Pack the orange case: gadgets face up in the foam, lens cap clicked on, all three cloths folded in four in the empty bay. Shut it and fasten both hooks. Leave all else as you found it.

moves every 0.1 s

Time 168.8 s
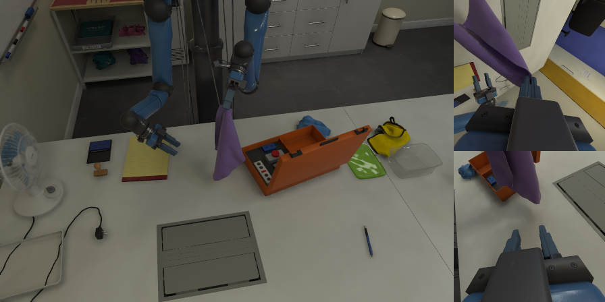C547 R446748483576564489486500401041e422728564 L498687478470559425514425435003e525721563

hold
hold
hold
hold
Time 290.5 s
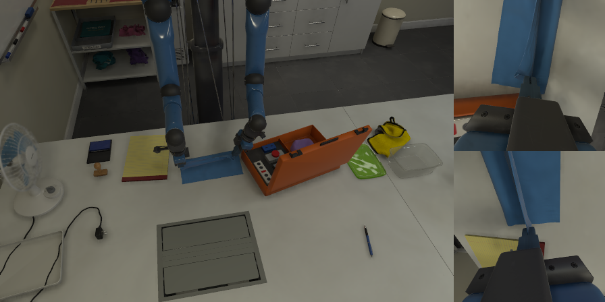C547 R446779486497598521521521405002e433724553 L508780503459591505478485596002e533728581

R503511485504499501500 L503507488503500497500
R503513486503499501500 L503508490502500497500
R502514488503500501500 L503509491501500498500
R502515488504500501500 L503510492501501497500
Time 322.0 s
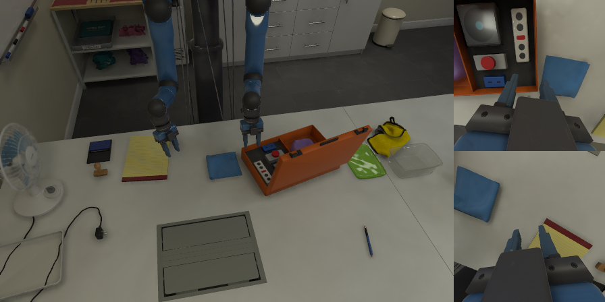C547 R438758487519596482430501429039e427730573 L526760499505598483402502483050e532728585

R478494489497490498500 L468509496505500500500
R479495489498490498500 L469508496505500500500
R481496490498491499500 L470509497505500500500
R487497493499494499500 L470510496504500499500
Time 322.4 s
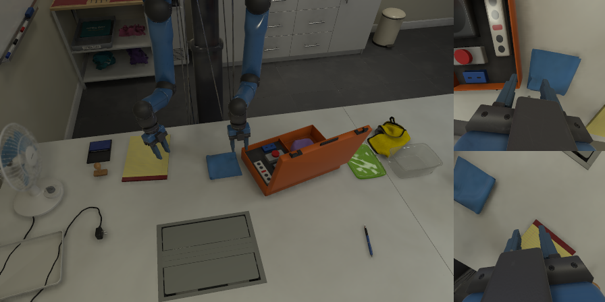C547 R429756482525595482441500419039e425729567 L512765497506599491402504483050e528727579

R493498497499497499500 L470511496504500498500
R497498498 L470512497504500498500
L471512497503499498500
L471512497503499497500
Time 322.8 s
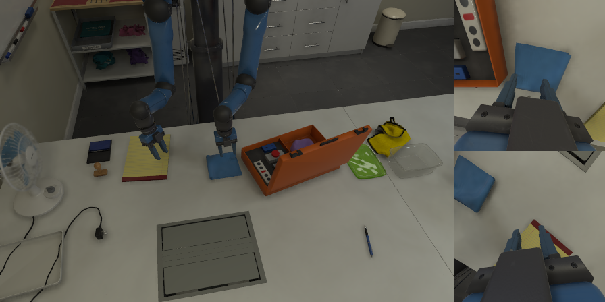C547 R428756481526595482442500418039e424728566 L499770496510599496402509482050e522724572

L471512497503500497500
L471512497503500498500
L472512497503500498500
R500500501 L477509497503500498500
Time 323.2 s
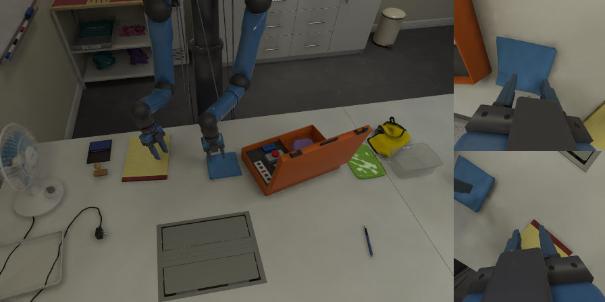C547 R428756481526595482442500419039e424728566 L486776494515599502403515483050e515720566

L484506498502500499500
L492503499
L498501500500500500500
hold
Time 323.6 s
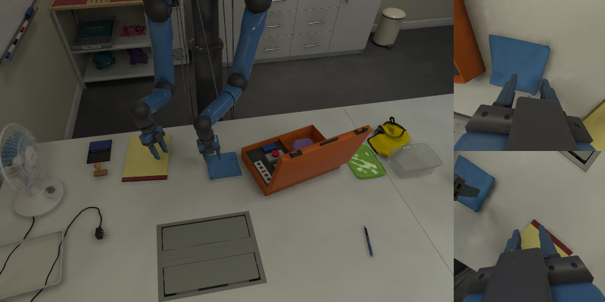C547 R428756482526595482442500419039e424728566 L483777494515599503403516483050e512718563

hold
L499504501500500499504
L497510501500501498506
L496515500500501498500
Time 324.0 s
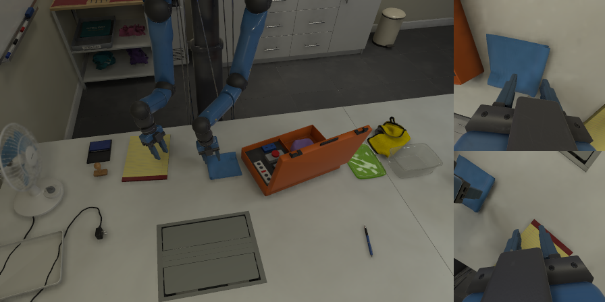C547 R428756482526595482442500419039e424728566 L482780494517598503403517484050e511717562

L496518501501501497500
L497518501
L497516500500501499500
L499515500
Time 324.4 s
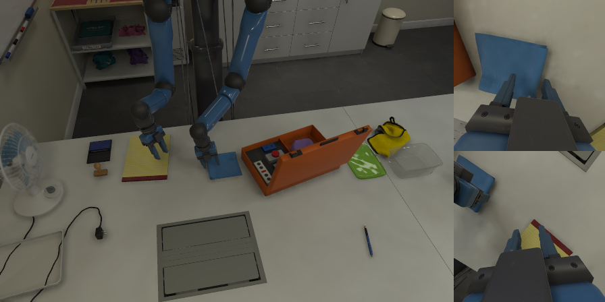C547 R428756482526595482442500419039e424728566 L481788494520598504403521485056e509716560

L500513501
L500510501
L500507500
hold
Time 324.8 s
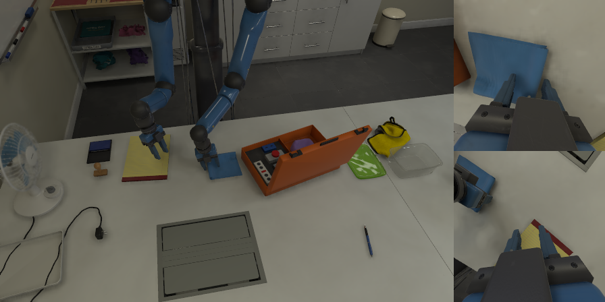C547 R428756482525595482442500419039e424728566 L481791494520598503403520485056e508715560

hold
hold
L500504500500500499494
hold
hold
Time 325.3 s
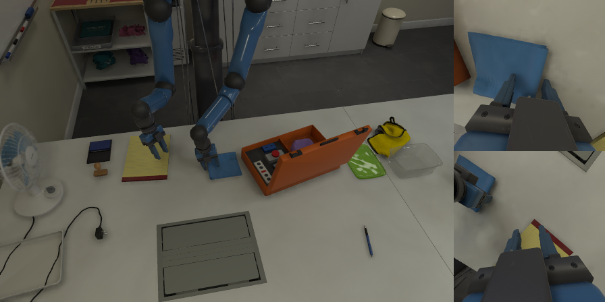C547 R428756482525595482442500419039e424728566 L481791494520598503403520485056e508715560

hold
hold
hold
R500500499 L502504500500500499494
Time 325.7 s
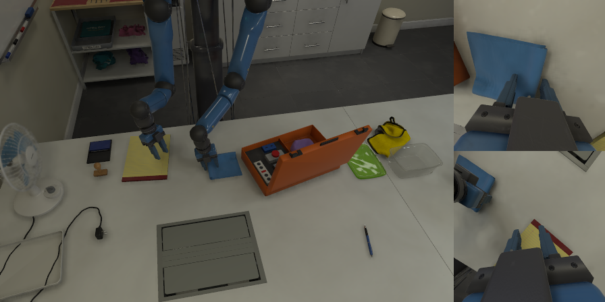C547 R428756482526595482442500419039e424728566 L481791494520598503403520485049e508715560

hold
L502503500500500499494
hold
L503503500500500499494
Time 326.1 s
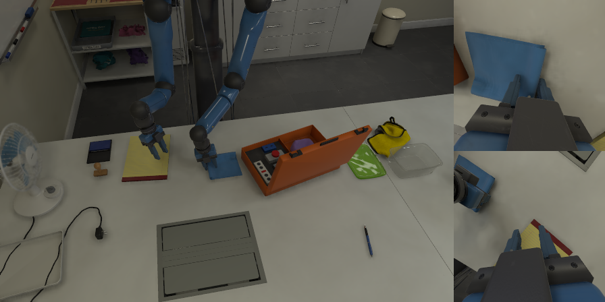C547 R428756482526595482442500419039e424728566 L480791494519598503403520485038e508715560

hold
L503502500500500499492
hold
hold
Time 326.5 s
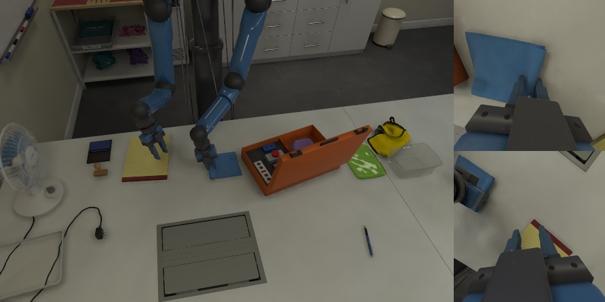C547 R428756482526595482442500419039e424728566 L480792494520598503403520485024e508715560

hold
L502501500500499499494
hold
L501501500
hold
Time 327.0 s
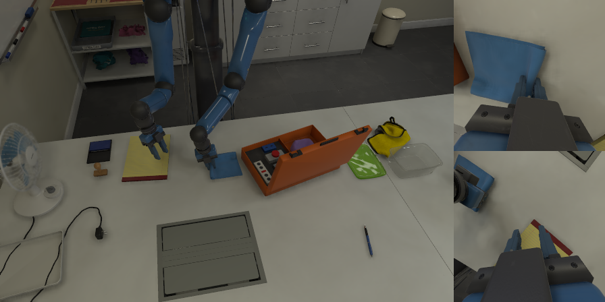C547 R428756482526595482442500419039e424728566 L481792494520598503403520484018e508715559

L501501500500500499493
hold
hold
L500500500500500500495
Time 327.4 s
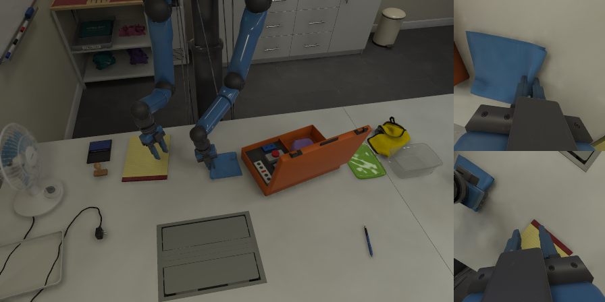C547 R428756482526595482442500419039e424728566 L481792494521598503403521484013e508715559

hold
L500500500500500500495
L500500500500500500495
L500500500500500500495
L501501500500500500495
L501501500
hold
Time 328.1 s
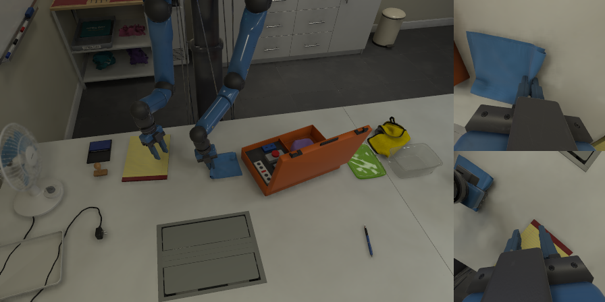C547 R428756482526595482442500419039e424728566 L481792494521598503404521484009e508715559

hold
L501496500500501500500
L502490501
L503484501500502499500
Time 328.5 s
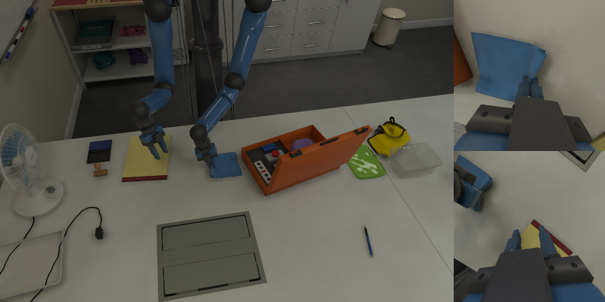C547 R428756482526595482442500419039e424728566 L481789494521598503403521485007e508715560

L503479500500502498500
L504477501501503497500
L505477501501505497500
L507478501500508498500
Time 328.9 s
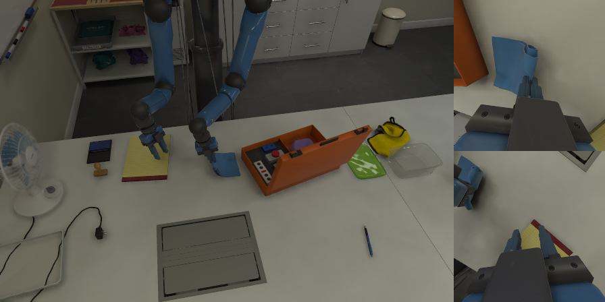C547 R428756482526595482442500419039e424728566 L483779495525597502403525492006e509717562

L508479501500511498500
L510480501500513497500
L510479500500513497500
L509480501500513497500
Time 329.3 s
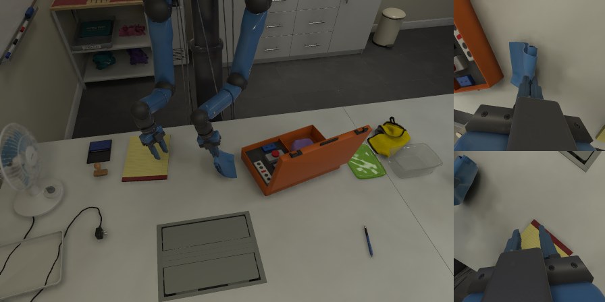C547 R428756482526595482442500419039e424728566 L488770495528596496405528511006e511719565

L509481500500513497500
L508483500500513497500
L508485500499513497500
L508486501499513497500
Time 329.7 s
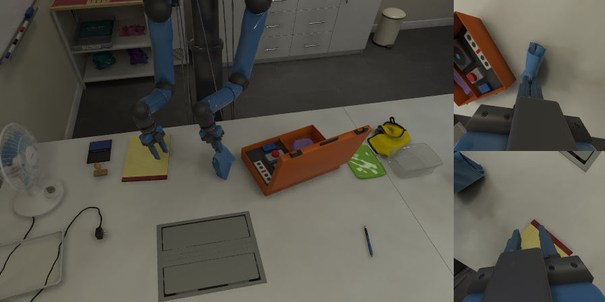C547 R428756482526595482442500419039e424728566 L491762495531595489410533530006e513721569

L508487500499512497500
L508487500499512497500
L507487500498513498500
L507487500498513498500
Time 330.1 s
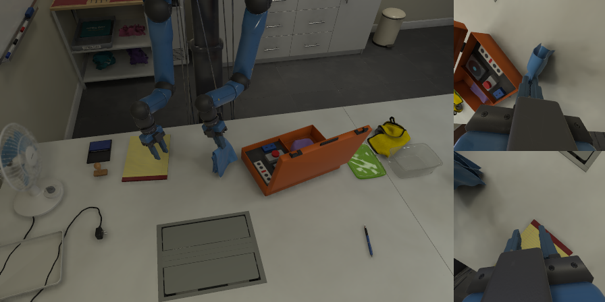C547 R428756482526595482442500419039e424728566 L495757495531593481419537546006e515723572

L507487500499513497500
L507487500499513497500
L508487500499513498500
L508485499498513498500
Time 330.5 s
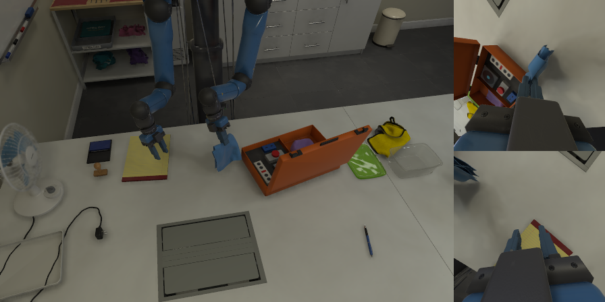C547 R428756482526595482442500419039e424728566 L498750495530592473431540560006e517724575

L508484498497512497500
L508483498497512497500
L508481497497513497500
L508481497497512497500
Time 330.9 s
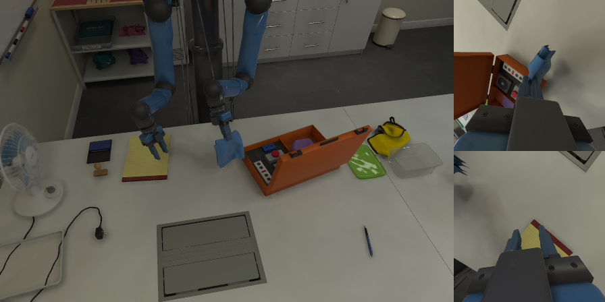C547 R428756482526595482442500419039e424728566 L502743494528589463446546571006e520726578

L509482498496512498500
L509482498496512498500
L508482497497512497500
L506486498497510498500
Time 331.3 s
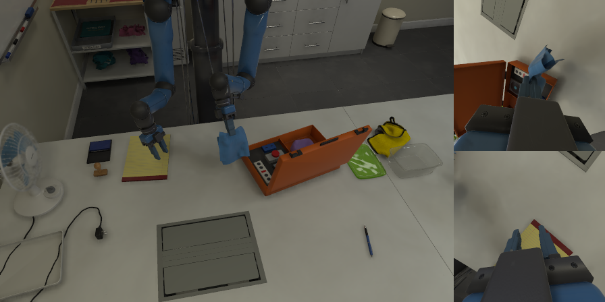C547 R428756482526595482442500419039e424728566 L505736493524586455460551576004e522727580

L505490499498507499500
L502495499499504499500
L500498499
hold
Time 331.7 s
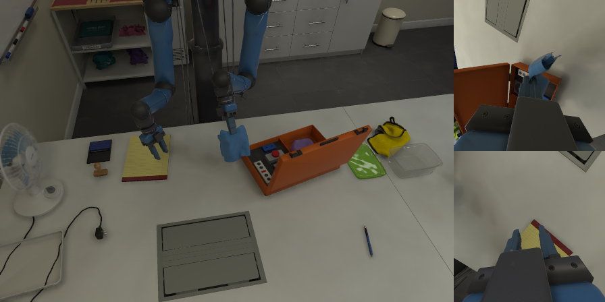C547 R428756482526595482442500419039e424728566 L506733492521585451466553578004e523727581

hold
hold
hold
hold
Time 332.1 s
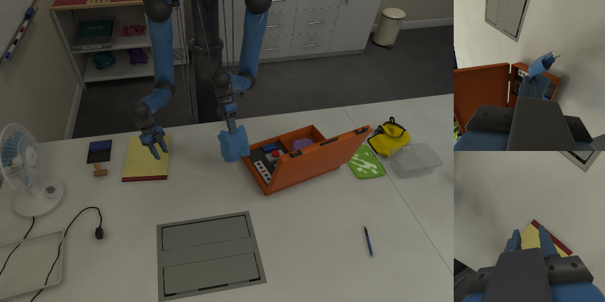C547 R428756482526595482442500419039e424728566 L506733492521585451466553578004e523727581

hold
hold
hold
hold
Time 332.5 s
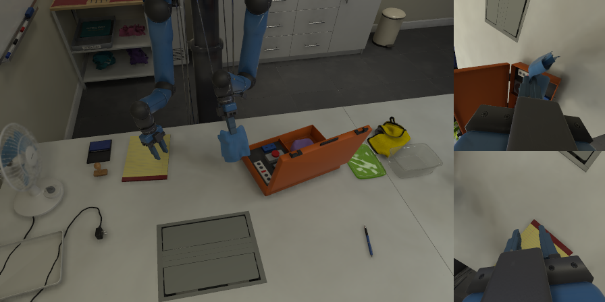C547 R428756482526595482442500419039e424728566 L506733492521585451466553577004e523727581

hold
hold
hold
hold
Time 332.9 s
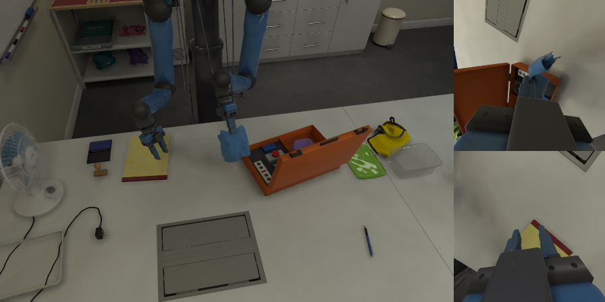C547 R428756482526595482442500419039e424728566 L506733492521585451466553577004e523727581

L506498501
L513497502
L520496503501500499500
L526494504
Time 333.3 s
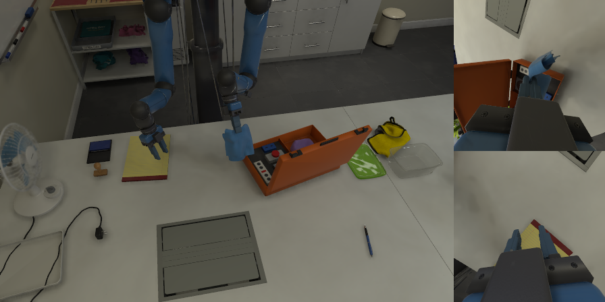C547 R428756482526595482442500419039e424728566 L513731493522585452466553578004e524727582

L528493504500499499500
L527494504500499498500
L527494504
L528495504
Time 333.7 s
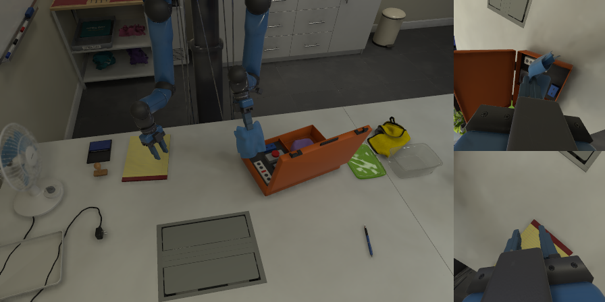C547 R428756482526595482442500419039e424728566 L525729495524585452466553578004e528728584

L528497503
L528499503501500499500
L529499503
L528500503
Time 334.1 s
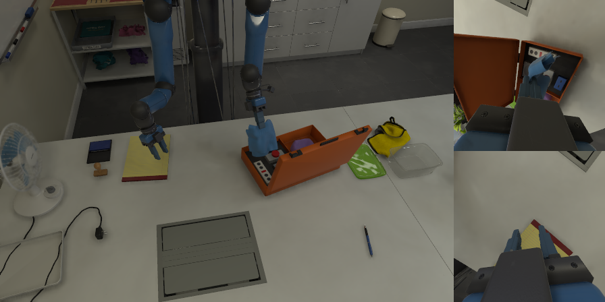C547 R428756482526595482442500419039e424728566 L538728496524585453467553578004e531729585

L528500503
L528500504
L528499504500500499500
L528499503
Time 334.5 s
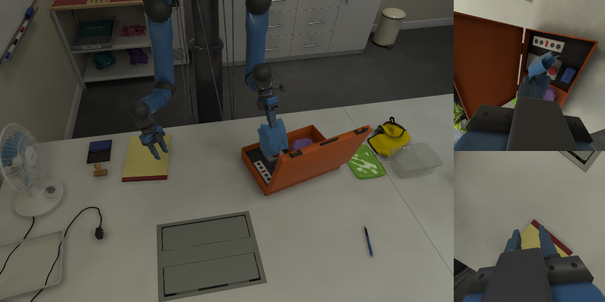C547 R428756482526595482442500419039e424728566 L549728498524585453467553578004e534729587

L528500502
L528500503
L528500503
L528499503
